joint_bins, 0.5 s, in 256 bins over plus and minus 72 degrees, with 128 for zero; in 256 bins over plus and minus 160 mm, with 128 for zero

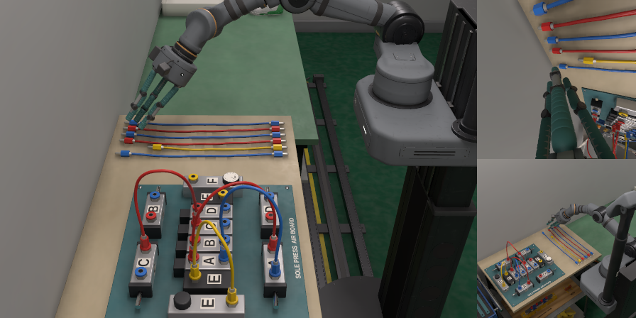R joints 95 -100 63 55 25 30 36, 713 -27 88, 59 29 -75, -68 -33 -66, 28. Torso joints 863. Base. Camera 453 1197 853, 0 -81 -59, -100 0 1

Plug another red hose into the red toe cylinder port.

128 115 131 157 154 57 170 56 128 128 128 128
